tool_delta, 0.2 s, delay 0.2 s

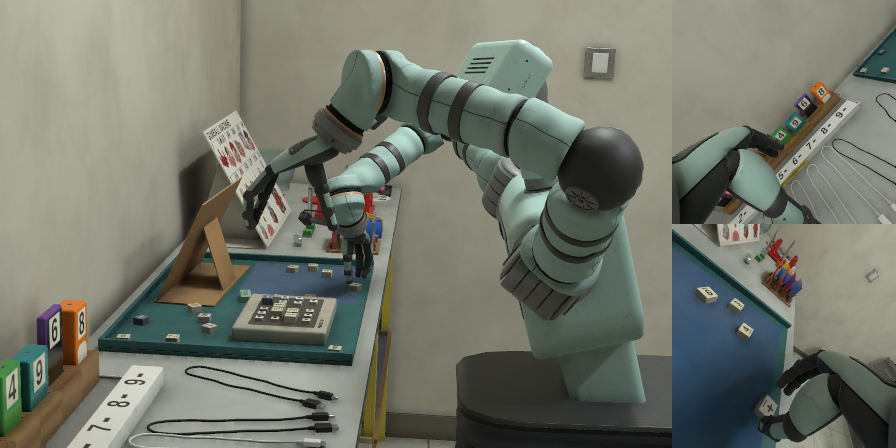R 55 576 2139, 0 100 0, 44 0 90, 36, tips 13 15 105, 17 63 105, 4 64 105. L -45 299 1355, 0 100 0, 100 0 -8, 81, tips 13 10 103, 18 -89 104, 3 -90 105. Base. Camera 616, 1 22 98, 100 -3 0

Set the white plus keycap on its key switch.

R501500513500500500480t500511500i500489500m500489500 L500500501500500500500 B500500500
